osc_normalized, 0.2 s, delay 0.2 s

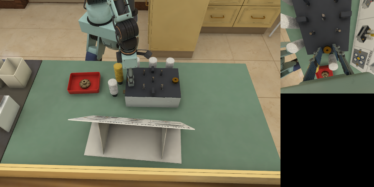R 319 312 119, 0 0 -100, 86 51 0, 44. Camera 838 583 858, -51 -22 -83, -39 92 0

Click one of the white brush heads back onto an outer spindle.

[0.002, -0.003, 0.134, 0.001, 0.000, 0.017, 0.37]
